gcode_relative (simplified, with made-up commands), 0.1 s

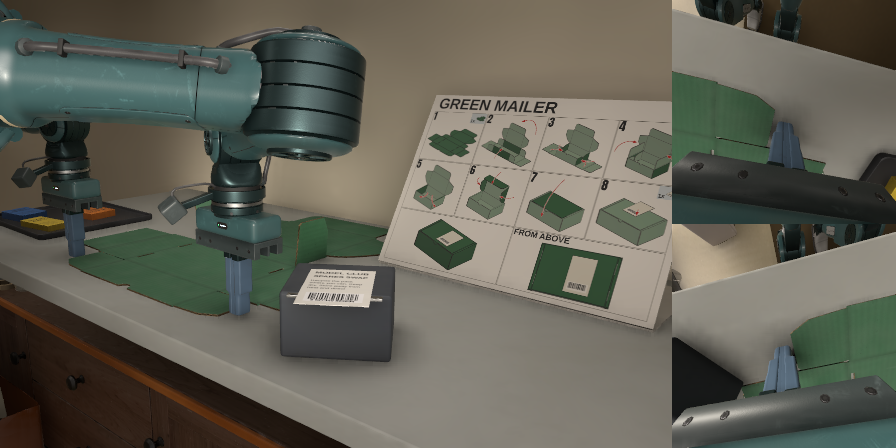R 373 -224 874, -1 1 -100, -1 100 1, 0. L 367 187 872, 0 -1 -100, -2 100 -1, 0. Base. Camera -121 -818 1159, 73 64 -23, 66 -75 0

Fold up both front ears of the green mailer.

T2 G91 G1 X0.0 Y0.3 Z-1.2 A0.0 B0.0 C0.0 S0.4
